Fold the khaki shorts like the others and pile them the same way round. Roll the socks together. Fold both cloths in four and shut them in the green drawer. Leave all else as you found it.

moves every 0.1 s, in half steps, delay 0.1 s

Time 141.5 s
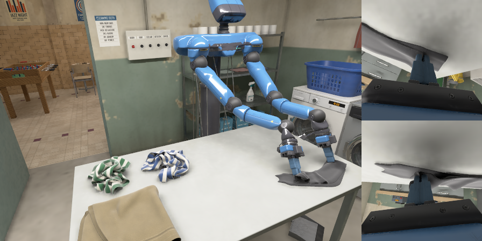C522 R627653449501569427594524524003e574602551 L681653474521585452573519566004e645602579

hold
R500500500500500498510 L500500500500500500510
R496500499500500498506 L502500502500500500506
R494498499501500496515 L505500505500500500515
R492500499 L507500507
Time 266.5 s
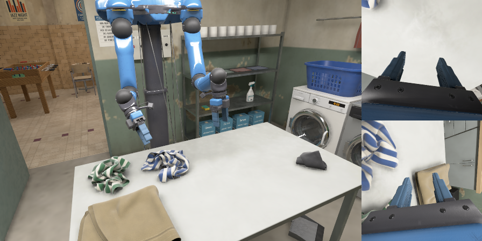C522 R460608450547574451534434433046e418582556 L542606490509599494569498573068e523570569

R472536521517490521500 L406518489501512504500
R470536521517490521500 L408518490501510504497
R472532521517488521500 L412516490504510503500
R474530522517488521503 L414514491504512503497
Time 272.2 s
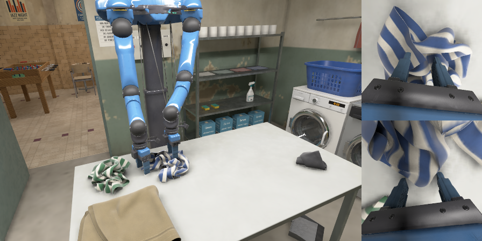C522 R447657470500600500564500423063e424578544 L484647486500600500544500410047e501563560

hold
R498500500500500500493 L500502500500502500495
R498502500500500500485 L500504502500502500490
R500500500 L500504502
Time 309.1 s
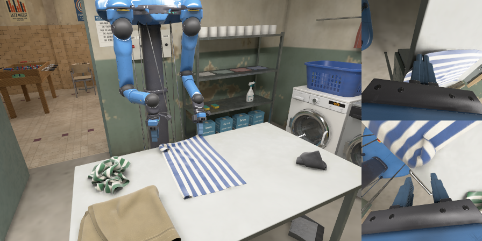C522 R458640518500600500497500400039e408582581 L525651552504585447545451425002e504573656

R493488493500466500500
R493488493500468500500
R495490493500468500500
R497492493500466500500
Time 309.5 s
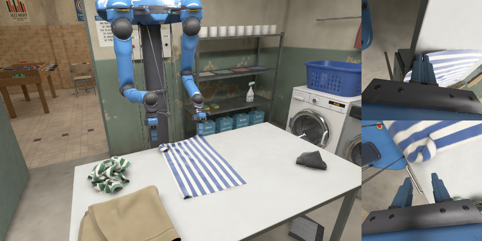C522 R456637516500600500523499403042e409583581 L525651552504585447545451425002e504573656

R497494495500468500500
R498498498500482500500
hold
hold
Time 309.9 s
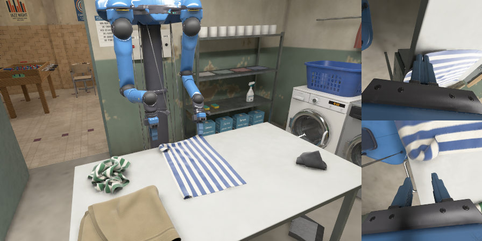C522 R456636515501600500540499408042e410583581 L525651552504585447545451425002e504573656

hold
R502500500500484500500
R504502499500468500503
R507502497500466500500
R509502497500466500504
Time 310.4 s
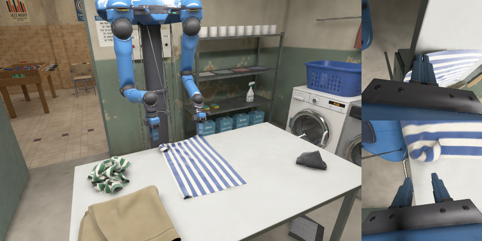C522 R456636515501600500554499416042e410583580 L525651552504585447545451425002e504573656

R509502495500464500500
R511504496500464500500
R511504496500466500500
R511504496500466500503
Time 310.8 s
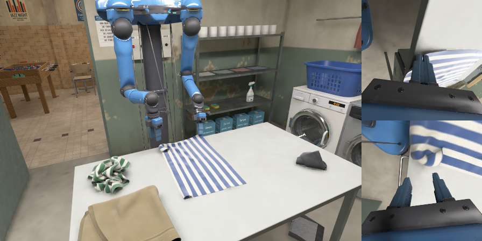C522 R459637514500600500575500434046e411583579 L525651552504585447545451425002e504573656

R511502496500464500500
R513502496500464500500
R513504496500466500500
R513506496500466500500
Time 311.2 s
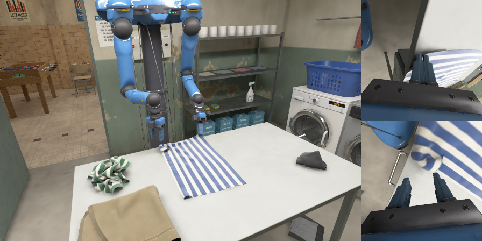C522 R461638513500600500590500457049e412583577 L525651552504585447545451425002e504573656

R513506496500466500500
R511504496500466500504
R511504494500466500500
R511506494500464500505
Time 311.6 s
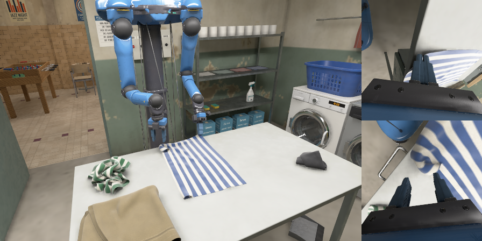C522 R464639512500600500598500482049e413583575 L525651552504585447545451425002e504573656

R511508496500464500500
R511508498500466500506
R511506496500466500500
R511506496500466500500
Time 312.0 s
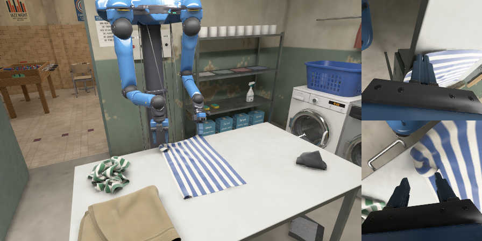C522 R466641511500600500600500510055e415583573 L525651552504585447545451425002e504573656

R509508497500466500500
R507510497500464500503
R505510497500464500500
R505510497500468500500
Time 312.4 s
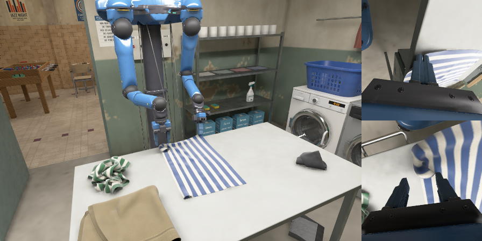C522 R468643510500600500593500536058e416583571 L525651552504585447545451425002e504573656

R504516499500480500500
R504524499500492500500
R502530498
R502534498
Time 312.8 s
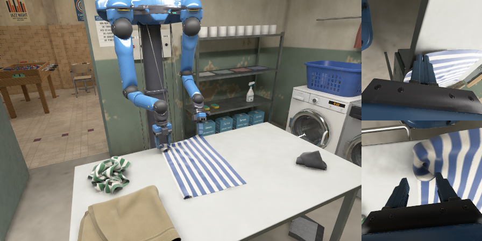C522 R469648510500600500588500548058e417583570 L525651552504585447545451425002e504573656

R502532498
R502526500
R500514500
hold
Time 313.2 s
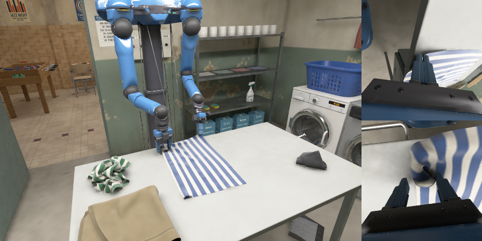C522 R470654510500600501588500548058e418583569 L525651552504585447545451425002e504573656

hold
R500500502500500500490
hold
hold
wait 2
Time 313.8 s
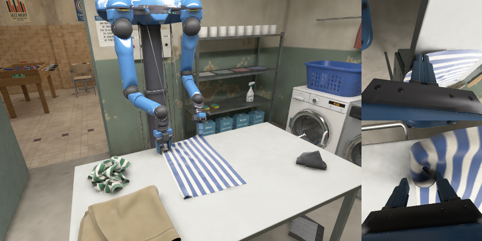C522 R470654510500600500588500548054e418583569 L525651552504585447545451425002e504573656

hold
R500498500500500500491
hold
R500500500
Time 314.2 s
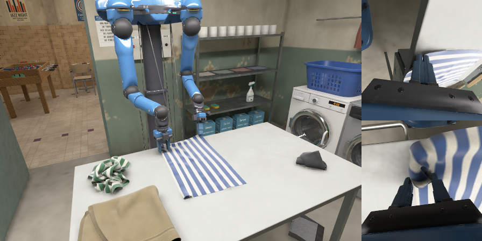C522 R470654510500600500588500548039e418583569 L525651552504585447545451425002e504573656

R500500500500500500490
hold
hold
hold
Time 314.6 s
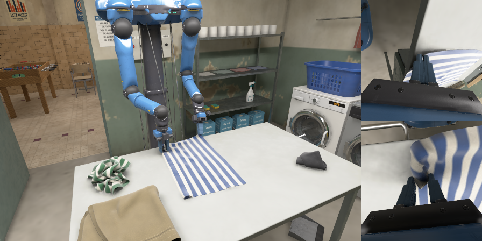C522 R470654510500600500588500548029e418583569 L525651552504585447545451425002e504573656

R500500500500500500490
hold
hold
hold
R498500500500500500490
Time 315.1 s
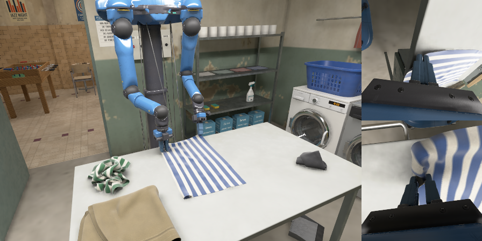C522 R470654510500600500588500548019e418583569 L525651552504585447545451425002e504573656

hold
R500500500
hold
R500500500500500500495
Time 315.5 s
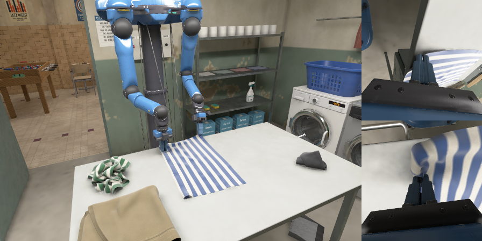C522 R469654510500600500588500548008e418583569 L525651552504585447545451425002e504573656

hold
hold
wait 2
R500500500500500500490
hold
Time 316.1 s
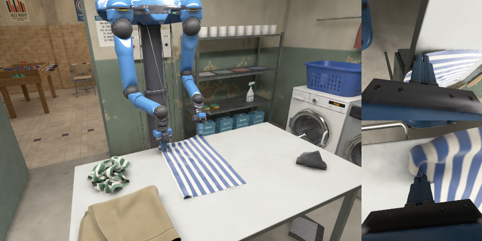C522 R469654510500600500588500548002e418583569 L525651552504585447545451425002e504573656

hold
R498492500500514500500
R496484499500530500500
R494480499500534500500
R492478501500534500500
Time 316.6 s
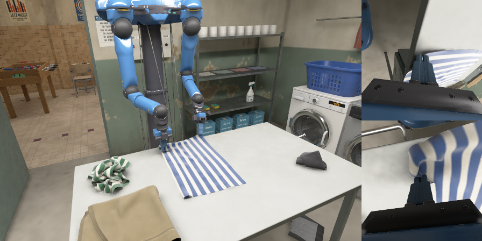C522 R469653510500600500592500538002e418583570 L525651552504585447545451425002e504573656

R492476501500536500500
R492476499500536500500
R492476499500534500500
R492476501500534500500
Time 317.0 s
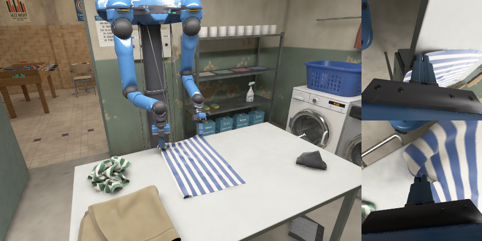C522 R467647509500600500599500512002e417583571 L525651552504585447545451425002e504573656

R492480501500534500500
R492484499500536500500
R492486501500536500500
R492486501500534500500
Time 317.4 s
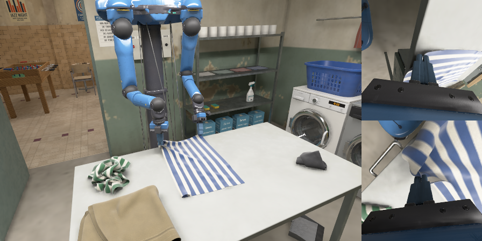C522 R465643509500600500599500485002e416583572 L525651552504585447545451425002e504573656

R492488501500534500500
R492488501500534500500
R490488500500534500500
R490488498500534500500
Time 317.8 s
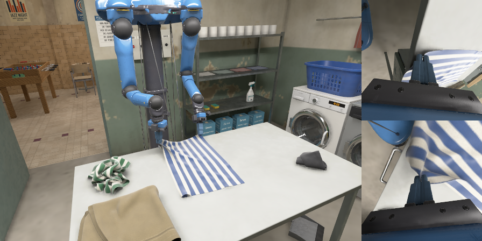C522 R464640510500600500591500459002e415583573 L525651552504585447545451425002e504573656

R492488501500534500500
R492490501500534500500
R492490501500536500500
R492490501500536500500
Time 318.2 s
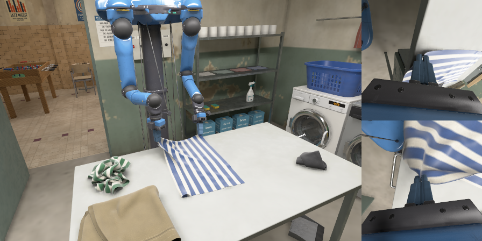C522 R462638509501600500577499436002e414583574 L525651552504585447545451425002e504573656

R492492501500534500500
R494494501500534500500
R496494501500534500500
R496494499500532500500
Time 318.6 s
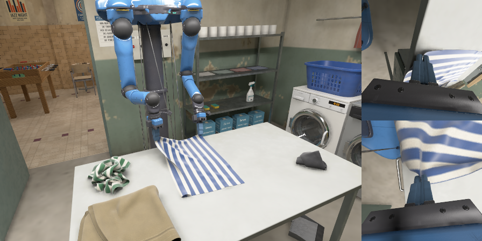C522 R460636510501600500557499418002e414583575 L525651552504585447545451425002e504573656

R498498500500520500500
hold
R500500500
hold
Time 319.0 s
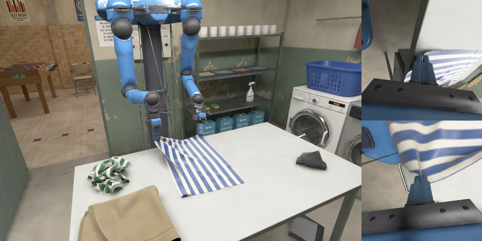C522 R459635510500600500544499410002e413583575 L525651552504585447545451425002e504573656

R498500502502500500500
R493504507506502503500
R487508514509502506500
R485512518511502506500
R482516519511504504500
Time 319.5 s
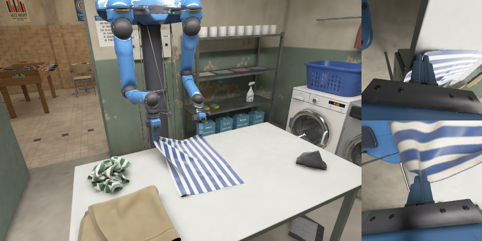C522 R458636511498600504543504410002e414583575 L525651552504585447545451425002e504573656

R483518515511504506500
R486518512511502506500
R491520505513502506500
R494524501513500506500
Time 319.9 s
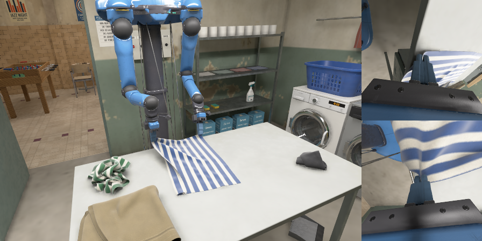C522 R454640515494599512540513409002e414583574 L525651552504585447545451425002e504573656

R496526497513500506500
R498524498511500504500
R499518496509500504500
R499514494508500503500
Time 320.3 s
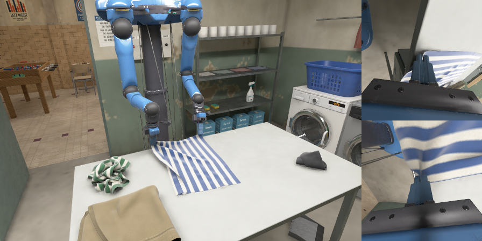C522 R454646514490597522539524411002e417583569 L525651552504585447545451425002e504573656

R502512488506500503500
R503510482
R506508477502500500500
R509508473502500500500
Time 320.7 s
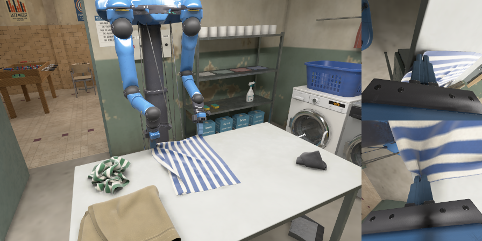C522 R454649512488596526539529412002e420583564 L525651552504585447545451425002e504573656

R509508473502500500500
R506508477
R509508475
R509510473498500500500
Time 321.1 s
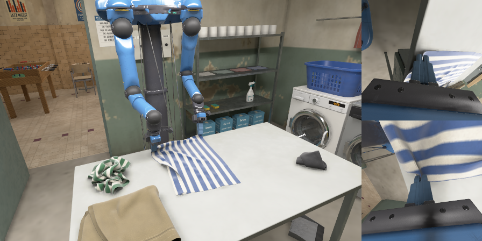C522 R455651506488595528539531413002e423582558 L525651552504585447545451425002e504573656

R509510473496500499500
R509510475
R507508481498500500500
R505506485496500499500
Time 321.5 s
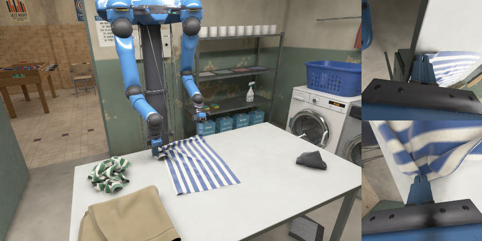C522 R457653500488596527539529413002e426580553 L525651552504585447545451425002e504573656

R502504490
R500502498
hold
hold
